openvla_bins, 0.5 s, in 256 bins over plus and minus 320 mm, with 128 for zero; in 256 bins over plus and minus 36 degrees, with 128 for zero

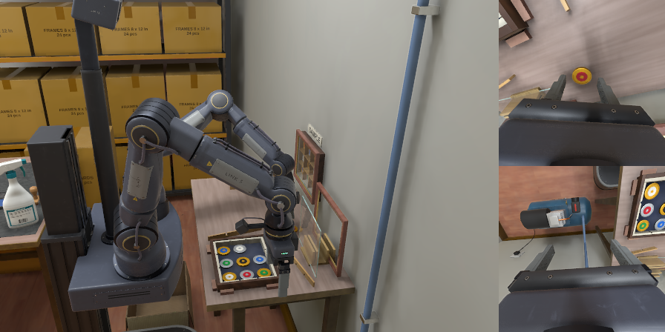R 66 266 1013, -1 90 43, -18 -42 89, 110. L 150 201 1528, 16 91 38, 24 -41 88, 60. Base. Camera 876, 1 -90 -43

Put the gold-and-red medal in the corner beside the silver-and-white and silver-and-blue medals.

128 128 128 128 128 128 255 128 136 131 128 128 128 140 128 128 128
